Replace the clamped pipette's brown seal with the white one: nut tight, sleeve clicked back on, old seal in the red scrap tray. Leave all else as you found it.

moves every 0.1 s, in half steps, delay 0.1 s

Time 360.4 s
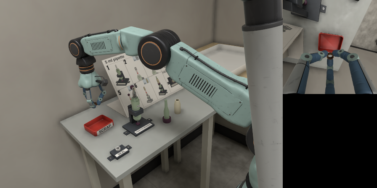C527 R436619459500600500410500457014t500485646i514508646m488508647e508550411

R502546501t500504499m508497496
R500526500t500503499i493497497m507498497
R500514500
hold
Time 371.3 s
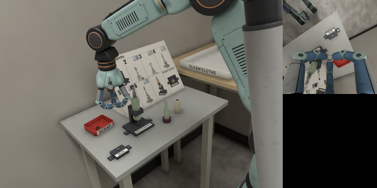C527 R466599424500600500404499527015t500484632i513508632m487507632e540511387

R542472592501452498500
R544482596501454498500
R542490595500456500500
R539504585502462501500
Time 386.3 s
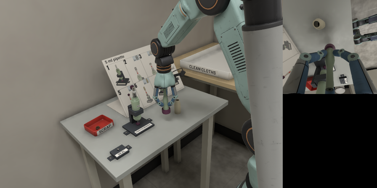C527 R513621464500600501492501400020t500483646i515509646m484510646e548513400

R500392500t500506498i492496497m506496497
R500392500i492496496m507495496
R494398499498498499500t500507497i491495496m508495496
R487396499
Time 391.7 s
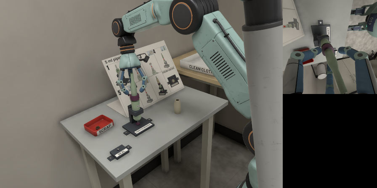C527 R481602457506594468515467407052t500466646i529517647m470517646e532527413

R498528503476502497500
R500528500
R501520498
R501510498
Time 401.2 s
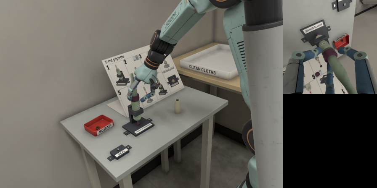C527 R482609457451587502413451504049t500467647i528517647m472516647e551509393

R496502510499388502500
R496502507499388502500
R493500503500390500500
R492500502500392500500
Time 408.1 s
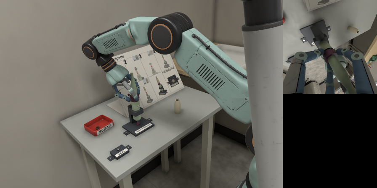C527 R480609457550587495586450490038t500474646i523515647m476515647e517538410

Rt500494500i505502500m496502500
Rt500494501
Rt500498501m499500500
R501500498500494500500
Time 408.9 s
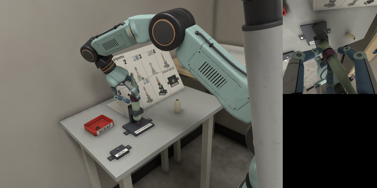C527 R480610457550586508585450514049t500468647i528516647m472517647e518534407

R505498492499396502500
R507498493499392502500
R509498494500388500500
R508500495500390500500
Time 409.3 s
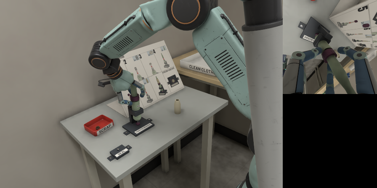C527 R480610456528586542548450572049t500468647i528516647m472517647e529519395

R507500497497392501500
R508500498497396501500
R507500500499412502500
R504500500499432502500
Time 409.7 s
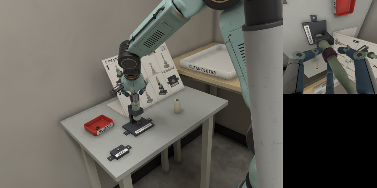C527 R481610456491587549482450585049t500468647i528516647m472517647e547509386

R503500502498438499500
R505500503498442499500
R505500503500446500500
R502500504500450500500
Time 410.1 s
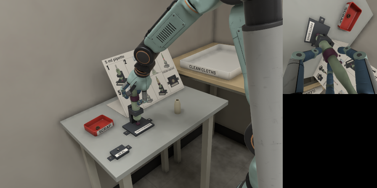C527 R482610456470587539447451569049t500468647i528516647m472517647e553506384

R502500504500452500500
R501500503500450500500
R501502503498442499500
R501500503498434499500
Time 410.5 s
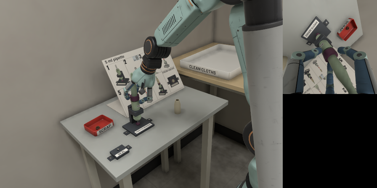C527 R482610456458587526425451544049t500468647i528516647m472517647e554506385

R500500504499430502500
R499500506499418502500
R499500509499402502500
R498500511499392502500
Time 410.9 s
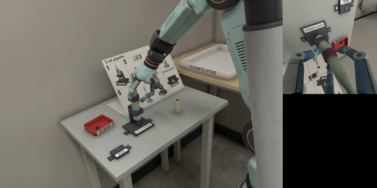C527 R482609457451587497413451496049t500468647i528516647m472517647e551509393

R496500510500390500500
R494502506500390500500
R493502503499388502500
R493502503497392501500
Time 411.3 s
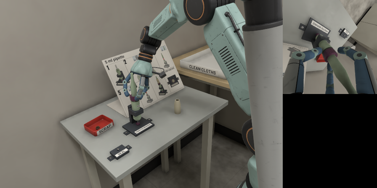C527 R481609458469587461446451432049t500468647i528516647m472517647e542520410

R492500502498398499500
R493500500500412500500
R494500499500434500500
R497500498500460500500
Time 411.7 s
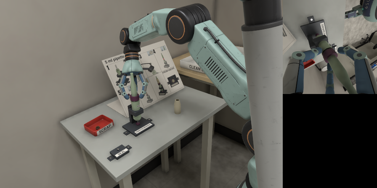C527 R481610458502587450503450413049t500468647i528516647m472517647e531534421

R498500499500484500500
hold
R500500500
Rt500502500i498499500m502498500
Rt500506500i494497500m505497500
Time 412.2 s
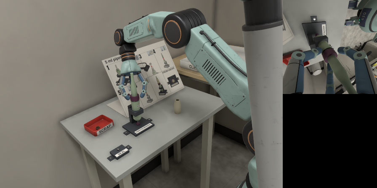C527 R481609458508587451513450414049t500468647i528516647m472517647e528538421

Rm505497500
Rt500506500i494497500m505497500
Rt500500499i494497500m505497500
Rt500503499i497498499m503498499
Rt500508497i491495496m509495496
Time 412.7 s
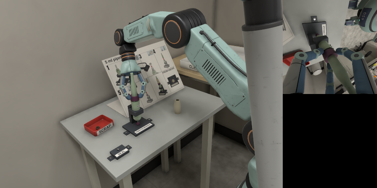C527 R481609458508587451513450414038t500471647i523513648m477514648e528538421

Rt500514496i485492493m514492493
Rt500516494i483490491m517490491
R500500500499514502500i483490491
R503500499497540501500t500514495
R506500499497566501500t500513495
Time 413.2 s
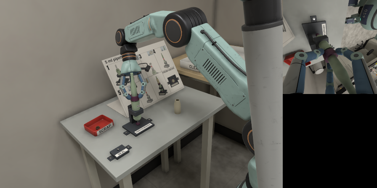C527 R481610458504587450507450414035t500474646i523512647m479513646e528537421

R508500495500590500500i481491491m515490493
R509500494500604500500
R510502492498610499500
R508502491498612499500
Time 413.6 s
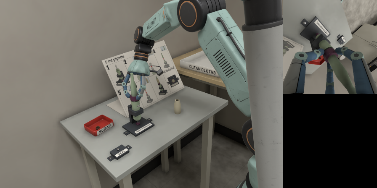C527 R481610458471587459450450429034t500475646i523512647m479513646e539525415

R505500489498612499500
R503502488500610500500
R500502488500610500500
R497502489500602500500i480492491
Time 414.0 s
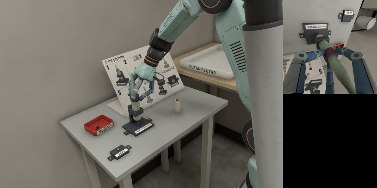C527 R482610457451587494414450489034t500475646i523512647m479513646e549512399

R496500491499582502500
R497502493499568502500
R496502495500562500500t500511496m516491492
R494500494500556500500
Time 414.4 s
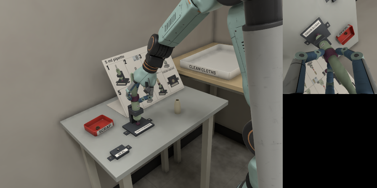C527 R482610456456587523423450541034t500476645i523512647m479513647e554507387

R493500496500550500500
R493500496500548500500
R493500496501546503500
R492502497502550501500
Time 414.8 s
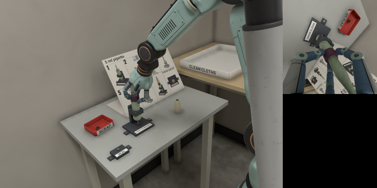C527 R482610456468587537444451567034t500476645i522512647m478513647e554506384

R492502497500558500500t500510497i480492491m517490491
R491500499502564501500
R492500502503568499500
R492500502501584498500
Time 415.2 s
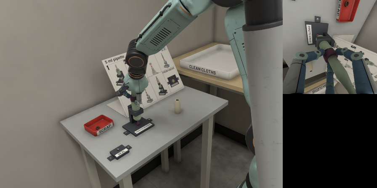C527 R481610456487587547478451584034t500476646i522513647m478513647e550507385

R488500504501602498500
R490500505503610499500
R490500508503614499500i480493491m517492492
R492502509503614499500
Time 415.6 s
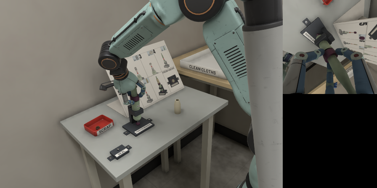C527 R480610456524587542542451577034t500475646i522512647m478513646e536514391

R494502510504612498500
R495500511502608497500
R498500511501600498500
R500502507501580498500
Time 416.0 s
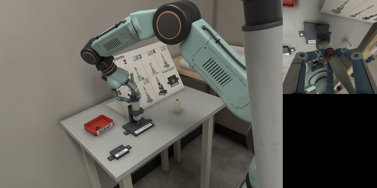C527 R480610457548587511585451521034t500476646i522513647m478514647e520529402

R501500506499556497500m519491491
R502500504499532497500
hold
hold
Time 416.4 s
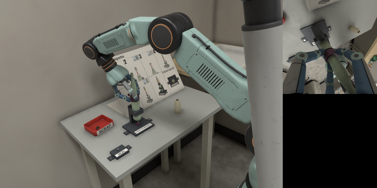C527 R480610457549587493586451489034t500476646i522513647m478514647e517538410

Rt500507498i485495494m514493494
Rt500502499i495498498m505497498
Rt500499500i501501500m499501500
Rt500497500i502502500m497502500
Rt500495500i504503500m496503500
Rt500494501i505503500m495502500
Rt500494501i504502500m497501500
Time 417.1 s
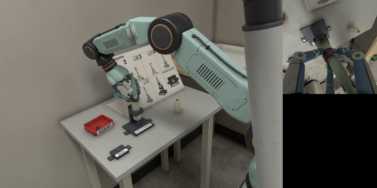C527 R480610457549587493586450489043t500471646i526515647m474516647e517538410

Rt500497501i502501500
R498500499500496500500t500499500
R499500497500476500500
R500500496500450500500
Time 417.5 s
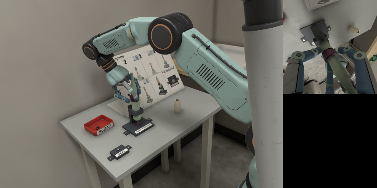C527 R480610457550587495586450493049t500467647i528516647m472517647e517538410

R500500493500424500500
R503500492501406503500
R505498492501394503500
R507498493500390500500
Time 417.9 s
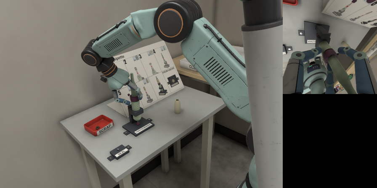C527 R480610457543587525575451544049t500467647i528516647m472517647e521528401

R506498494500392500500
R506500494499388502500
R508500495499388502500
R508500498499394502500
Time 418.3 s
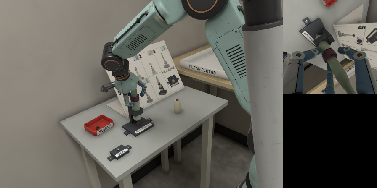C527 R480610456510587549518450585049t500467647i528517647m472517647e537513390

R507500500499410502500
R506500501499428502500
R503502502500440500500
R503502502500444500500
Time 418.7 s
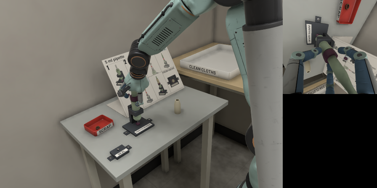C527 R481610456479587545464450579049t500467647i528517647m472517647e551507385

R505500503500446500500
R504498505500450500500
R502500504500452500500
R501500503500452500500
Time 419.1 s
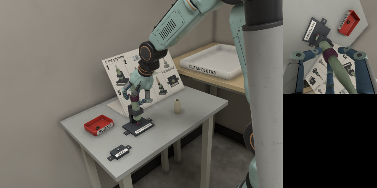C527 R482610456463587534437450559049t500467647i528517647m472517647e554506384

R501502503498446499500
R501502503500438500500
R500500504501430503500
R499498506499422502500
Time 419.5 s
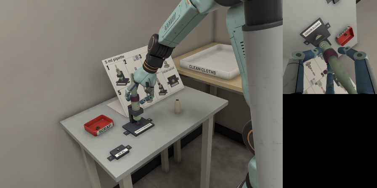C527 R482610457453587515418450527049t500467647i528517647m472517647e553507388

R499500509500406500500
R499502509500394500500
R497502508499390502500
R496500507499390502500
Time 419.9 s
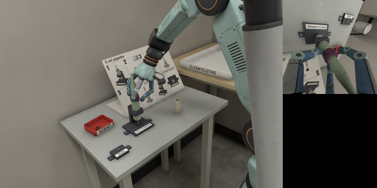C527 R481610457454587479421450465049t500467647i528517647m472517647e548513401

R492500505499388502500
R491502504500392500500
R492502502500394500500
R493500500499408502500
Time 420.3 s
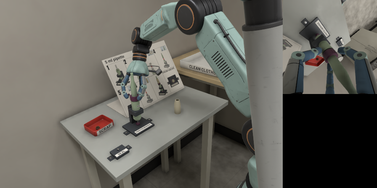C527 R481610458485587452473450418049t500467647i528517647m472517647e537527417

R494500499499430502500
R496500500500452500500
R498500499
R500500500500496500500
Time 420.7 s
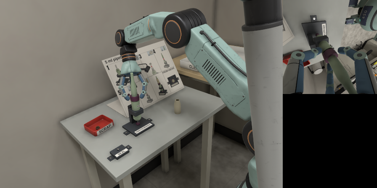C527 R480610458508586450513450415049t500467647i528517647m472517647e528538422

hold
hold
Rt500505500i495497500m505497500
hold
Rt500505500i495497500m505497500
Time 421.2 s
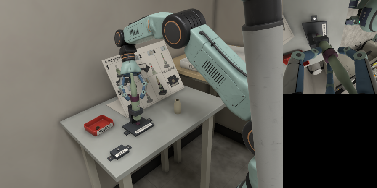C527 R481610458508586450514450415047t500468647i528516647m473516647e528538422

Rt500501500i495497500m505497500
Ri495497500m505497500
Rt500503499i497498499m502498499
Rt500508497i492496496m507495496
Rt500512495i487493493m513492493
